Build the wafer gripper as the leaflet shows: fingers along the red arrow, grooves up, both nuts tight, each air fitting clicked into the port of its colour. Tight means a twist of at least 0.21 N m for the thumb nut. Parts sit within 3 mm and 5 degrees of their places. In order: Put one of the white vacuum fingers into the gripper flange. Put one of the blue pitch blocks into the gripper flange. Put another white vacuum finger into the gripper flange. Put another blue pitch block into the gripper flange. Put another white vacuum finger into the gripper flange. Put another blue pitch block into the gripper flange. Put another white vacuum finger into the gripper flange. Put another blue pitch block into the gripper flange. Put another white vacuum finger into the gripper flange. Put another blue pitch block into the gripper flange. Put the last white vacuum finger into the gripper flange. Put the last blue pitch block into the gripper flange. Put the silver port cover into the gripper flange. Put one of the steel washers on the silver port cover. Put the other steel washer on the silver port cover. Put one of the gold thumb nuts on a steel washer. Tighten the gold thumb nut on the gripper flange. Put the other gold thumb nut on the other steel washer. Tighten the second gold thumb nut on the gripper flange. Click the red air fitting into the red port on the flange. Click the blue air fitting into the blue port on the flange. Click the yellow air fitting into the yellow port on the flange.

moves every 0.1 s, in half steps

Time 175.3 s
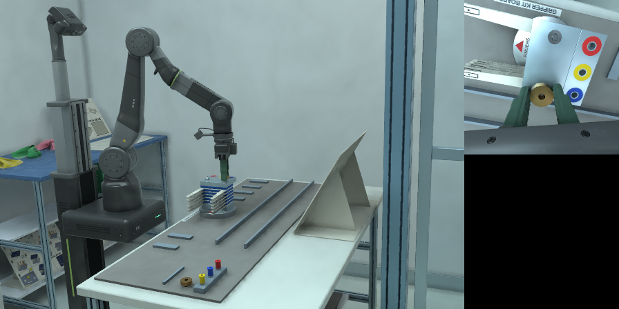C512 R489611673500600500524500597029e423492696

R499500498500614500500
R499500498500614500500
R499500498500614500500
R499500498500614500500
R499500498500614500500
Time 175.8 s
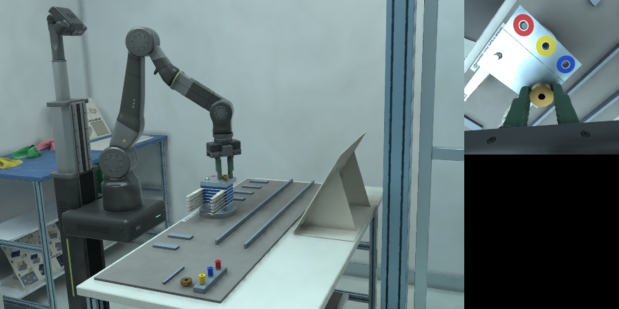C512 R489611673500600500596500528029e423492696

R499500498500614500500
R499500498500614500500
R499500498500612500500
R499500498500612500500
R499500498500614500500
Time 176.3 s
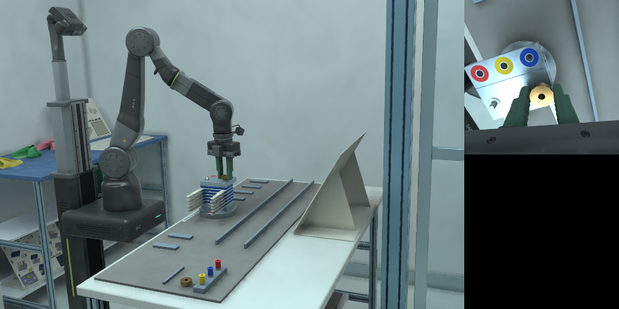C512 R489611673500600500572500431029e423492696

R499500498500614500500
R499500498500606500510
R497500500500568500508
hold
hold
